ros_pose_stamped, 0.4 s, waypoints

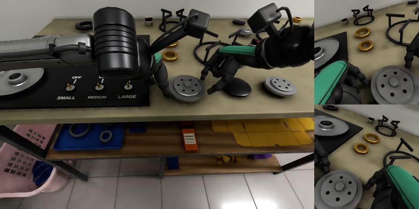R 527 -150 27, -5 39 -92, 99 12 0, 25, tips 15 19 125, 15 74 126, 6 43 74, -10 40 66, -21 39 59. L 516 -35 23, 4 -39 -92, -99 -11 0, 25, tips 15 -19 124, 15 -74 126, 6 -43 74, -10 -40 66, -21 -39 60. Base. Camera 241 -2 283, 63 -2 -77, -2 -100 1
right_pose: {position: {x: 0.5268, y: -0.1505, z: 0.0267}, orientation: {x: -0.652, y: -0.732, z: -0.131, w: 0.149}}
right_gripper: {position: 0.0248}
right_thumb: {thumb_x: 0.0148, thumb_y: 0.0191, thumb_z: 0.1245}
right_index: {index_x: 0.0150, index_y: 0.0745, index_z: 0.1259}
right_middle: {middle_x: 0.0059, middle_y: 0.0434, middle_z: 0.0742}
right_ring: {ring_x: -0.0097, ring_y: 0.0404, ring_z: 0.0657}
right_little: {little_x: -0.0212, little_y: 0.0392, little_z: 0.0593}
left_pose: {position: {x: 0.5156, y: -0.0351, z: 0.0230}, orientation: {x: 0.731, y: -0.653, z: 0.148, w: 0.132}}
left_gripper: {position: 0.0248}
left_thumb: {thumb_x: 0.0150, thumb_y: -0.0190, thumb_z: 0.1245}
left_index: {index_x: 0.0153, index_y: -0.0743, index_z: 0.1257}
left_middle: {middle_x: 0.0062, middle_y: -0.0433, middle_z: 0.0744}
left_ring: {ring_x: -0.0096, ring_y: -0.0398, ring_z: 0.0664}
left_little: {little_x: -0.0214, little_y: -0.0390, little_z: 0.0599}
base: {forward: 0.0000, left: 0.0000, turn_left: 0.000}

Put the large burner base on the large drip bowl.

right_pose: {position: {x: 0.5252, y: -0.1324, z: 0.0227}, orientation: {x: -0.648, y: -0.735, z: -0.134, w: 0.145}}
right_thumb: {thumb_x: 0.0145, thumb_y: 0.0191, thumb_z: 0.1247}
right_index: {index_x: 0.0148, index_y: 0.0740, index_z: 0.1259}
right_middle: {middle_x: 0.0058, middle_y: 0.0434, middle_z: 0.0741}
right_ring: {ring_x: -0.0096, ring_y: 0.0401, ring_z: 0.0658}
right_little: {little_x: -0.0209, little_y: 0.0392, little_z: 0.0594}
left_pose: {position: {x: 0.5172, y: -0.0531, z: 0.0190}, orientation: {x: 0.727, y: -0.655, z: 0.152, w: 0.137}}
left_gripper: {position: 0.0141}
left_thumb: {thumb_x: 0.0149, thumb_y: -0.0192, thumb_z: 0.1245}
left_index: {index_x: 0.0152, index_y: -0.0742, index_z: 0.1256}
left_middle: {middle_x: 0.0062, middle_y: -0.0434, middle_z: 0.0746}
left_ring: {ring_x: -0.0099, ring_y: -0.0402, ring_z: 0.0658}
left_little: {little_x: -0.0209, little_y: -0.0383, little_z: 0.0595}
base: {forward: 0.0001, left: -0.0001, turn_left: 0.001}
